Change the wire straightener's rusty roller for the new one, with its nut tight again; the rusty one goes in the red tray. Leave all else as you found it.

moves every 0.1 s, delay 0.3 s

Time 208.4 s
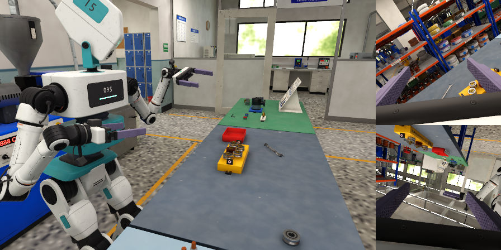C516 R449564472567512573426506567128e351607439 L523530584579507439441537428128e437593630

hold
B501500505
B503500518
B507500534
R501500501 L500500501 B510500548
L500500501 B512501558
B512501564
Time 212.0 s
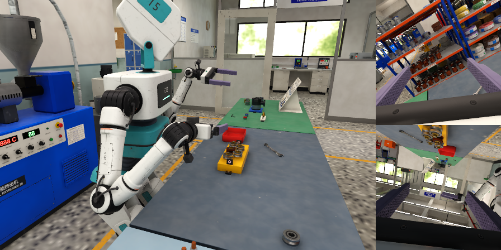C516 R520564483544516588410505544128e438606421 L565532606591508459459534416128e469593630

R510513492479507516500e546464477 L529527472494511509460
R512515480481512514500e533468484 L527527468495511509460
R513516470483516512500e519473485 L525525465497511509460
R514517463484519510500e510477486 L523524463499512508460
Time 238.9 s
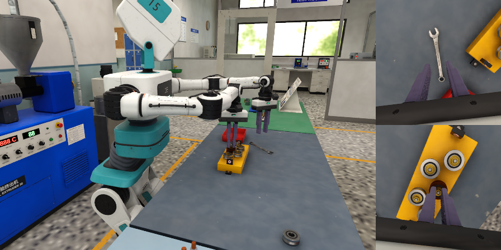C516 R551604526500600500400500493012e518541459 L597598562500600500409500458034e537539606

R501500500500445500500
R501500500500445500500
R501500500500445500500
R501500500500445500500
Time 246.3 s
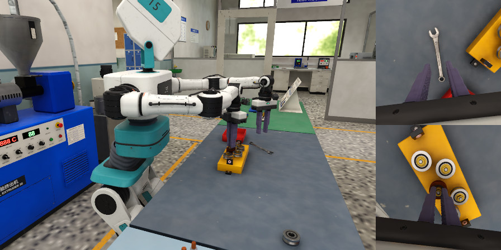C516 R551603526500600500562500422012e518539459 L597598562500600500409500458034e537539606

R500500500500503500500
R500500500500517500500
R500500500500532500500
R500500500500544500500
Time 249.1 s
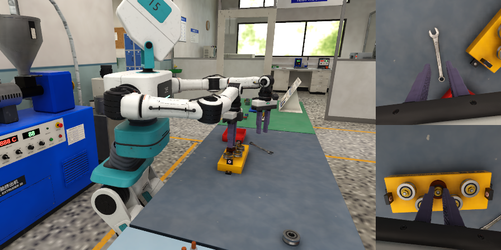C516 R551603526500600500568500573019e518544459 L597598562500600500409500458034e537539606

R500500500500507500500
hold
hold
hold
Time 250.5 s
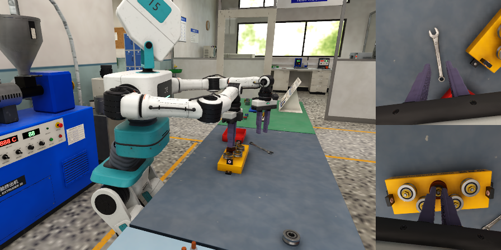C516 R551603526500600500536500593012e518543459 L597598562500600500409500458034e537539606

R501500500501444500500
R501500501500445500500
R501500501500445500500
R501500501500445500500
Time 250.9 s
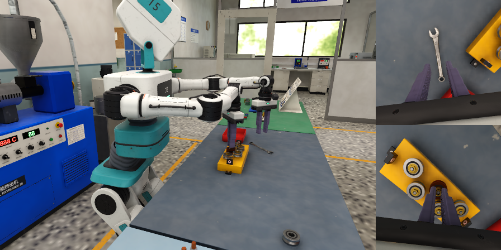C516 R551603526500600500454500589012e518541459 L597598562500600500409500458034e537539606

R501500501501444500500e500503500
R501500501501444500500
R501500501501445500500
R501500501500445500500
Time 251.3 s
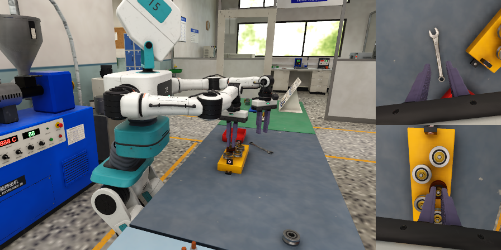C516 R551603526500600499406500535012e518540459 L597598562500600500409500458034e537539606

R501500501500444500500
R500500501501444500500
R500500501501445500500
R500500501500445500500
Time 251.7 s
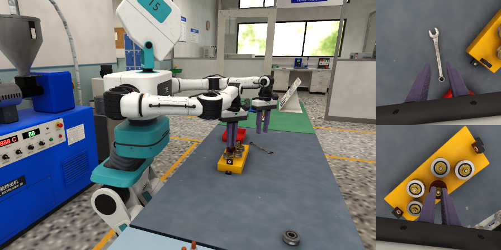C516 R551603526500600499417500444012e518540459 L597598562500600500409500458034e537539606

R500500501500445500500
R500500501500445500500
R500500500500445500500
R500500500500447500500
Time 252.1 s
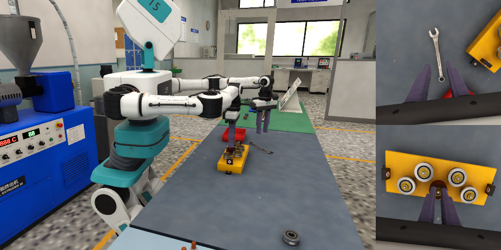C516 R551603526500600500488500401012e518539459 L597598562500600500409500458034e537539606

R500500500500453500500
R500500500500461500510
R500500500500477500507
hold
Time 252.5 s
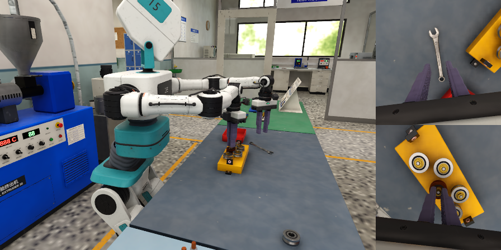C516 R551603526500600500556500417012e518539459 L597598562500600500409500458034e537539606

hold
R500500500500503500500
R500500500500517500500
R500500500500532500500
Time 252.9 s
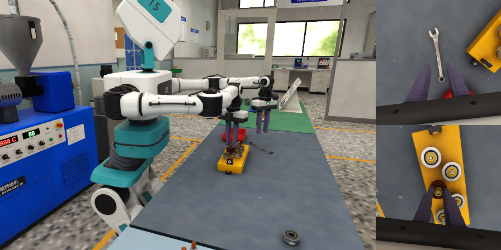C516 R551603526500600500577500436019e518538459 L597598562500600500409500458034e537539606

R500500500500544500500
R500500500500551500500
R500500500500554500500e500505501
R500500500500555500500
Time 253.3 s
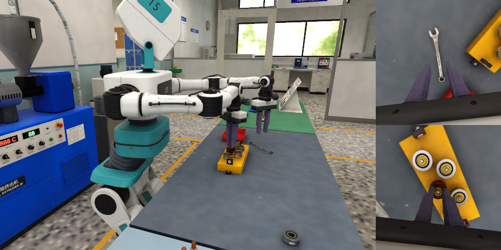C516 R551603526500600500542500409019e518538459 L597598562500600500409500458034e537539606

R500500500500555500500
R500500500500555500500
R500500500500555500500
R500500500500554500500
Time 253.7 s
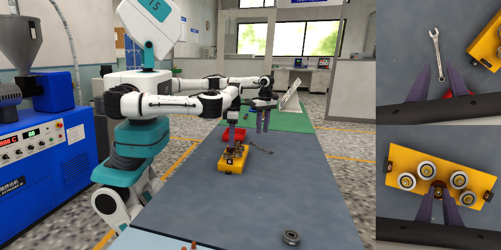C516 R551603526500600500460500408019e518540459 L597598562500600500409500458034e537539606

R500500500500554500500
R500500500500555500500
R500500500500555500500
R500500500500554500500
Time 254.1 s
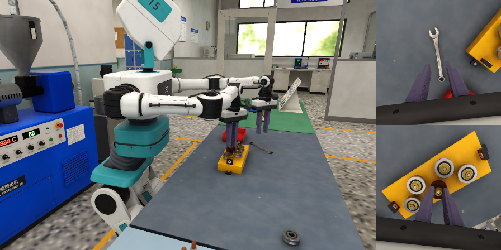C516 R551603526500600500405500469019e518540459 L597598562500600500409500458034e537539606

R500500500500554499500
R500500500500555499500
R500500500500555500500e500505501
R500500500500555500500
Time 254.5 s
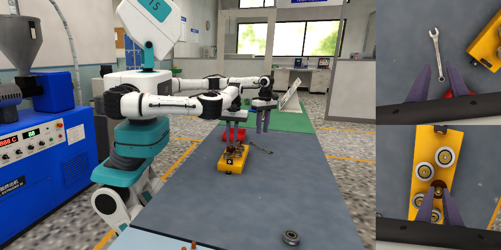C516 R551603526500600500409500541019e518540459 L597598562500600500409500458034e537539606

R500500500500555500500
R500500500500554500500
R500500500500554500500
R500500500500555500500
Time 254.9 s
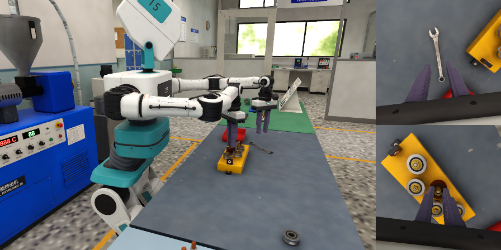C516 R551603526500600500481500598019e518542459 L597598562500600500409500458034e537539606

R500500500500555500500
R500500500500553500500
R500500500500547500500
R500500500500539500481e500506503
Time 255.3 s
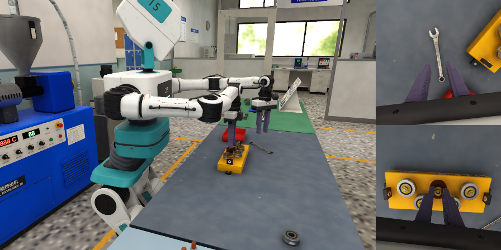C516 R551603526500600500552500586019e518543459 L597598562500600500409500458034e537539606

R500500500500522500500
R500501500500507500500
R500500500
hold
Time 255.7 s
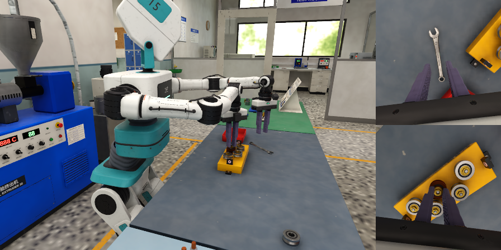C516 R551603526500600500593500536019e518544459 L597598562500600500409500458034e537539606

hold
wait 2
R501500500500484500500
R501500500500466500500
R501500500500455500500
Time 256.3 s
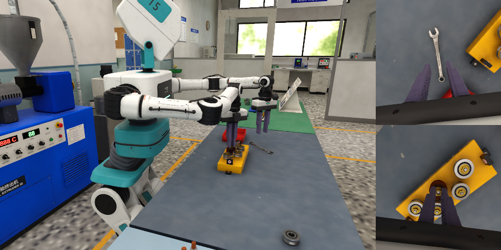C516 R551603526500600500594500534012e517545459 L597598562500600500409500458034e537539606

R501500500500448500500
R501500500500446500500
R501500500500445500500
R501500500500445499500
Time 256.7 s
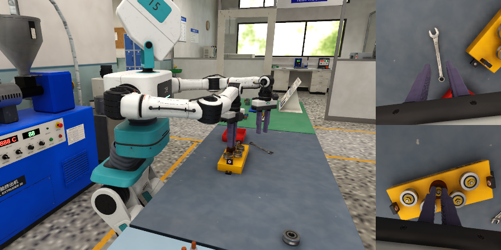C516 R551603526500600500554500584012e518543459 L597598562500600500409500458034e537539606

R501500500500445499500
R501500500500445500500
R501500500500445500500
R501500500500445500500
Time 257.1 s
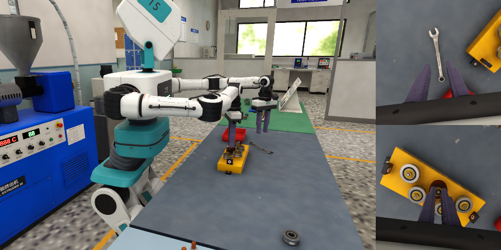C516 R551603526500600500484500599012e518542459 L597598562500600500409500458034e537539606

R501500500500445500500
R501500500500446500500
R501500500501446500500
R501500500501445500500
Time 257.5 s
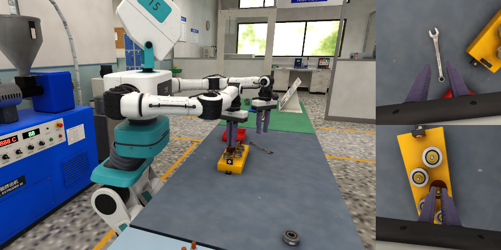C516 R551603526500600500415500553012e518541459 L597598562500600500409500458034e537539606

R501500500500445500500
R501500500500445500500e500501501
R501500500500445500500
R501500500500446500500
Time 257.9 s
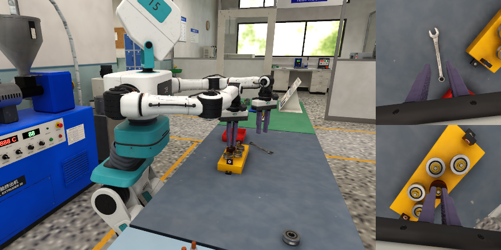C516 R551603526500600500404500472012e518540459 L597598562500600500409500458034e537539606

R501500500500446500500
R501500500500445500500
R501500500500445500500
R501500500500445500500
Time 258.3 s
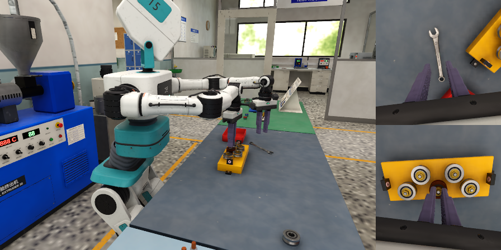C516 R551603526500600500457500410012e518540459 L597598562500600500409500458034e537539606

R501500500500446500500
R501500500500453500500
R501500500501462500510
R501500500501478500507
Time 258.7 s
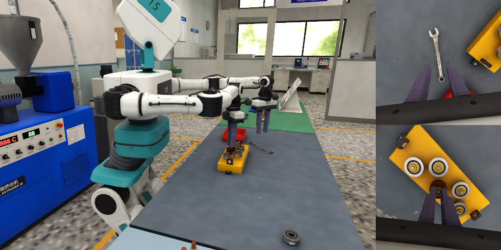C516 R551603526500600500539500408012e518539459 L597598562500600500409500458034e537539606

R501500500500493499500
hold
R499500500500503500500
R499500500500516500500
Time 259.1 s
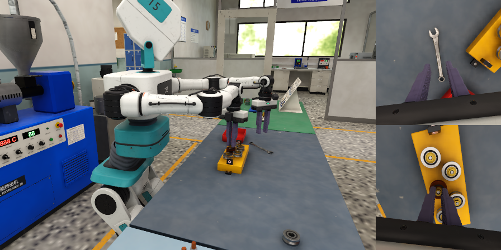C516 R551603526500600500577500436019e518538459 L597598562500600500409500458034e537539606

R500500501500532500500
R500500501500544500500
R500500500500551500500e500504501
R500500500500554500500
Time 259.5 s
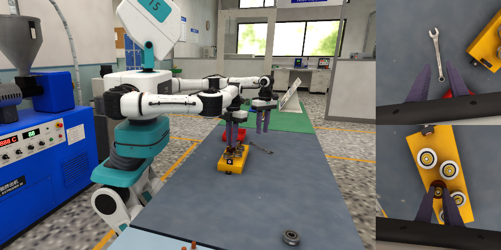C516 R551603526500600500558500418019e518538459 L597598562500600500409500458034e537539606

R500500500500555500500
R500500499500555500500
R500500499501555500500
R500500500501555500500
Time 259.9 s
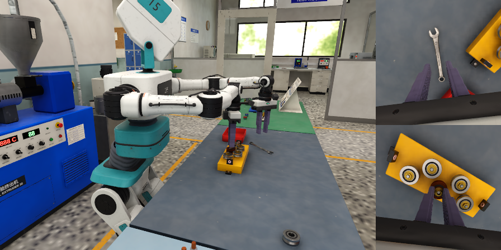C516 R551603526500600500491500400019e518539459 L597598562500600500409500458034e537539606

R500500500500554500500
R500500500500554500500
R500500500500555500500
R500500500500555500500e500504501
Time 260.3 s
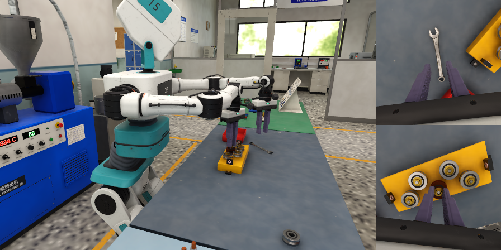C516 R551603526500600500419500441019e518539459 L597598562500600500409500458034e537539606

R499500501500554500500
R499500501500554500500
R500500500500555500500
R501500499500555500500
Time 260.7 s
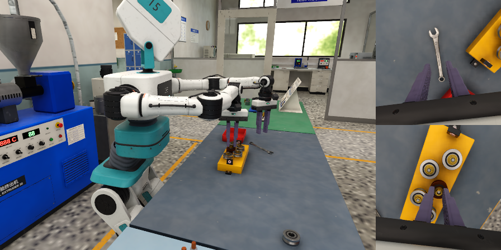C516 R551603526500600500402500521019e518540459 L597598562500600500409500458034e537539606

R501500499500555500500
R500500500500555500500
R500500500500554500500e500504501
R500500500500554500500
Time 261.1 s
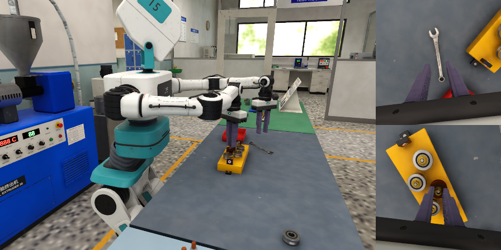C516 R551603526500600500451500587019e518541459 L597598562500600500409500458034e537540606

R499500500500555500500
R500500500499555500500
R500500500499553500500
R500500501500547500500
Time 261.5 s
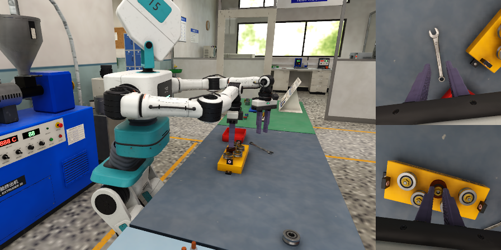C516 R551603526500600500542500591019e518543459 L597598562500600500409500458034e537539606

R500500500500539500481
R500500499500523500500
hold
hold
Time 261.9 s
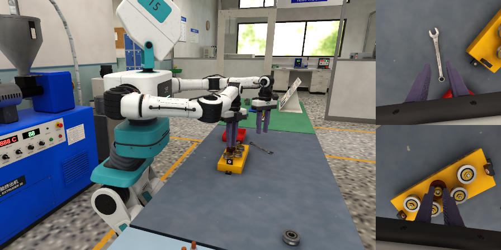C516 R551603526500600500589500546019e518543460 L597598562500600500409500458034e537539606

hold
hold
hold
hold
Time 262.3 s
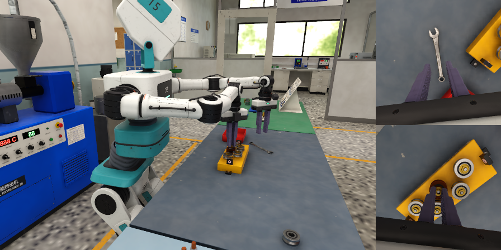C516 R551603526500600500594500534012e518543459 L597598562500600500409500458034e537539606

R500500501500484500500e500503502
R500500501500466500500
R500500501500455500500
R500500501500448500500
R500500501500446500500
R500500501500446500500
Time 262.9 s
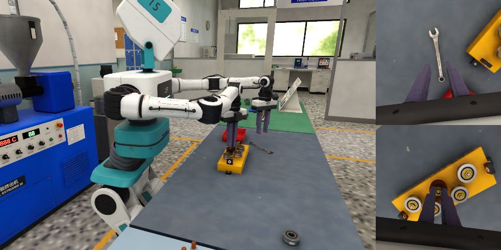C516 R551603526500600500582500557012e518544460 L597598562500600500409500458034e537539606

R500500500501445500500
R500500500501445500500
R500500500500445500500
R500500500500445500500
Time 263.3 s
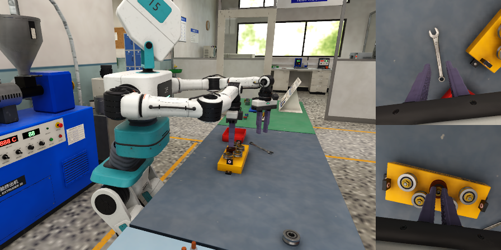C516 R551602526500600499515501599012e518542459 L597598562500600500409500458034e537539606

R500500500500446500500
R500500500500446500500
R500500500500445500500
R500500500500445500500
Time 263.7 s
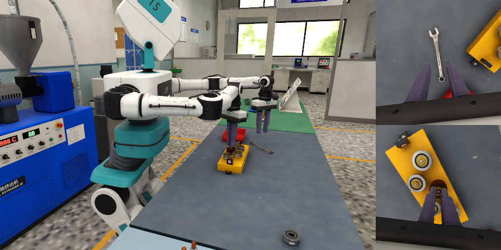C516 R551602526500600500428500570012e518541459 L597598562500600500409500458034e537539606

R501500500500445500500
R501500500500445500500
R501500500500446500500
R501500500500446500500
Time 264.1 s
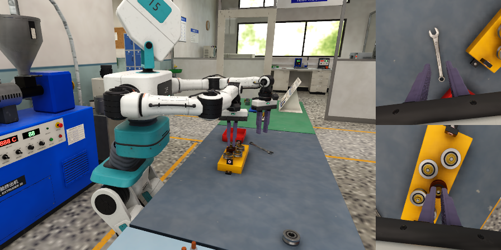C516 R551602526500600500400500503012e518540459 L597598562500600500409500458034e537539606

R501500500500445500500
R501500500500445500500
R501500500500446500500
R501500500500446499500
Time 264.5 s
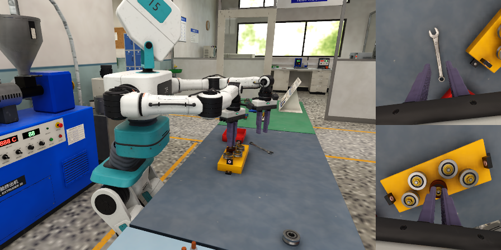C516 R551602526500600500439500421012e518539459 L597598562500600500409500458034e537539606

R501500500500445499500
R501500500500446500500
R501500501500452500500
R501500501500461500500e499503501
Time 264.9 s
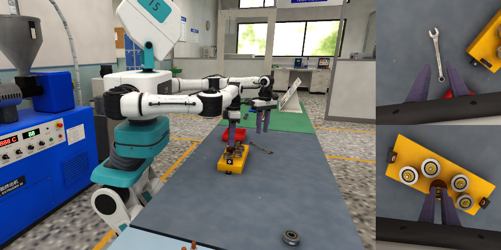C516 R551602526500600500508500400012e518538459 L597598562500600500409500458034e537539606

R501499501500478500500
R501498500
R501498500
R501498500
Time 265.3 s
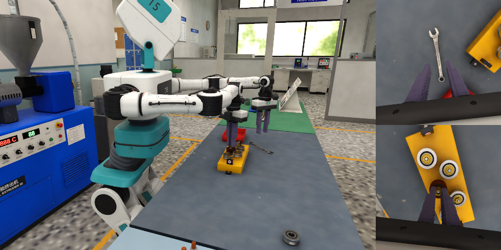C516 R551602526500600500573500431012e518538459 L597598562500600500409500458034e537539606

R500498501
R500499500
R500500500500500500500
hold
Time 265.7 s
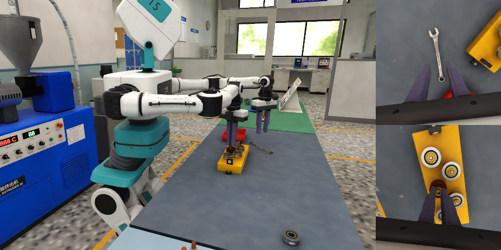C516 R551602526500600500577500436012e518538459 L597598562500600500409500458034e537539606

R500499500
R499497500 L496500497500498498500
R499494499 L491500493499496497516
R499489496501501499500 L484500488498493495500
R499485492501503498500 L476500483496489492500
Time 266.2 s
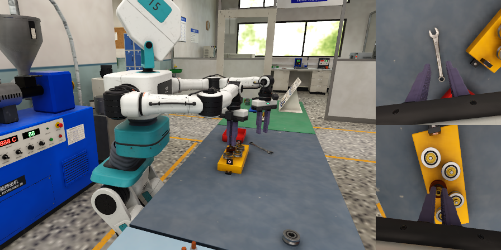C516 R551601526500600500577500436012e518538459 L597598562500600500409500458034e537539606

R496485482502508497500 L469500478494486490500
R494487471503512495500 L465499475493484490500
R493489461505516494500 L463499473492483490500
R491491454507519493500 L463499473491483489500
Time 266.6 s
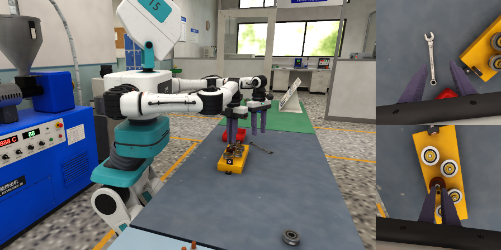C516 R551597524502600501575499434012e518536456 L590598557509600497415506448050e533541613

R490493451507520493500 L463499473490484490500
R489494451508520493500 L462499473490484491500
R490493451508519494500 L462499473489484491500
R490493450509519494500 L463499474488485491500e506506490
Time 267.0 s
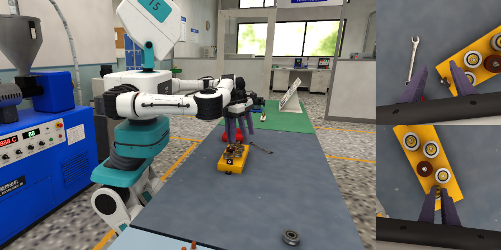C516 R547591505515599508554499416012e511535426 L572597544530595490435512425050e527544622

R490493451510519494500 L468499477489487492500
R490493451511519494500 L473498480491489494500
R491493451511519495500 L481499487493492497500
R491492452512518495500 L489500492495495498500
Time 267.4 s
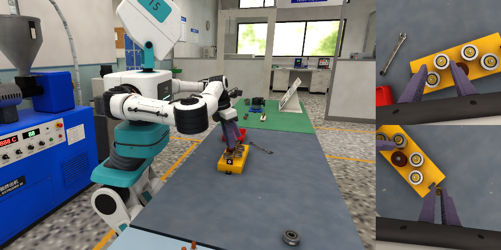C516 R543588486527595514530506405012e499537407 L558597534545588484454507412050e528546620

R491493456511516496500 L494500496
R492494462510513497500
R495496473507509498500
R497497483504506498500
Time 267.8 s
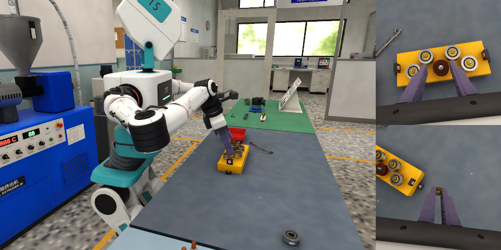C516 R538584462542588522500524403012e466541384 L549596527554582480466500406050e532550612

R499499492502503499500
R500500498
hold
hold
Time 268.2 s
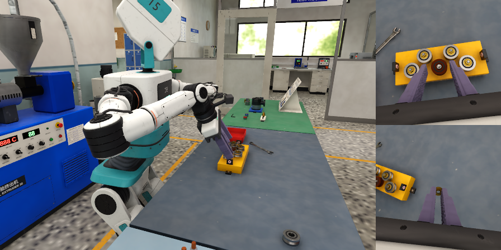C516 R536583451548584525489534407012e452540381 L548596527554582480466500406050e532550612

L501503500
L502507499
L502512499
L503514499
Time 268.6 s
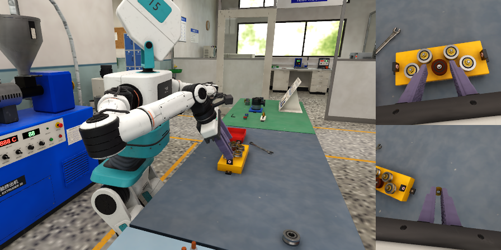C516 R536583451548584525489534407012e453540381 L548596527554582480466500406050e532550612

L504516498
L504517498
L503515499
L502511499
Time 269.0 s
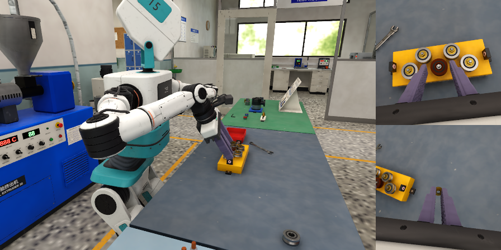C516 R536583451548584525489534407012e453540381 L550601527554582480466500406050e532553612

L501507499
L501504499
hold
hold
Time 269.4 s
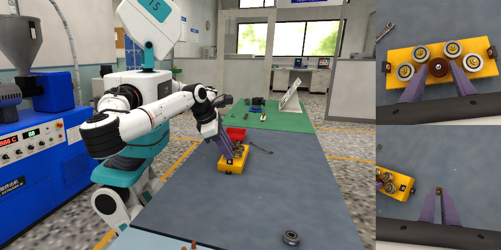C516 R536583451548584525489534407012e453540381 L551607526554582481466500406050e531556613

L500500500500500500460
L500500500500500500460
L500500500500500500460
hold
L500500500500500500490
